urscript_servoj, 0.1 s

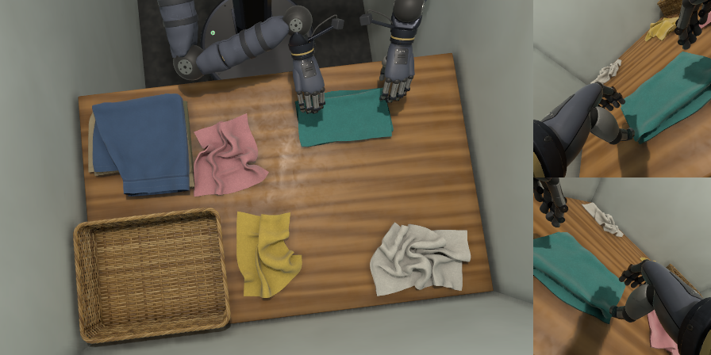R joints 53 5 -72 112 4 -103 70, 482 83 98, 25 2 -97, 96 10 25, 53, tips 15 13 124, 21 81 126, 4 81 125, -12 82 121, -27 83 109. L joints 5 55 -5 130 40 -65 25, 491 285 97, 25 -5 -97, -94 21 -25, 53, tips 15 -13 125, 21 -81 125, 4 -81 125, -13 -81 122, -27 -83 109. Torso joints 640. Base. Camera 784 -112 1169, -9 2 -100, 19 98 0
servoj([0.9198, 0.0891, -1.2606, 1.9533, 0.0725, -1.8006, 1.2156]) # right
rq_move(115) # right
set_thumb([0.015, 0.013, 0.124]) # right
set_index([0.021, 0.081, 0.126]) # right
set_middle([0.004, 0.081, 0.125]) # right
set_ring([-0.012, 0.082, 0.121]) # right
set_little([-0.027, 0.083, 0.109]) # right
servoj([0.0806, 0.9513, -0.0820, 2.2666, 0.7061, -1.1354, 0.4428]) # left
rq_move(114) # left
set_thumb([0.015, -0.013, 0.125]) # left
set_index([0.021, -0.081, 0.125]) # left
set_middle([0.004, -0.081, 0.125]) # left
set_ring([-0.013, -0.081, 0.122]) # left
set_little([-0.027, -0.083, 0.109]) # left
set_torso([0.640])
set_base([0.000, 0.000, 0.0000])

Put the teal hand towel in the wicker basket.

servoj([0.9236, 0.0880, -1.2168, 1.9052, 0.1333, -1.7742, 1.1862]) # right
rq_move(95) # right
set_thumb([0.015, 0.010, 0.124]) # right
set_index([0.021, 0.084, 0.126]) # right
set_middle([0.004, 0.084, 0.125]) # right
set_ring([-0.012, 0.085, 0.121]) # right
set_little([-0.027, 0.086, 0.109]) # right
servoj([0.1995, 0.9302, -0.1664, 2.2043, 0.7312, -1.2012, 0.4272]) # left
rq_move(95) # left
set_thumb([0.015, -0.010, 0.125]) # left
set_index([0.021, -0.084, 0.125]) # left
set_middle([0.004, -0.084, 0.125]) # left
set_ring([-0.013, -0.084, 0.122]) # left
set_little([-0.027, -0.086, 0.109]) # left
set_base([0.000, 0.000, 0.0002])
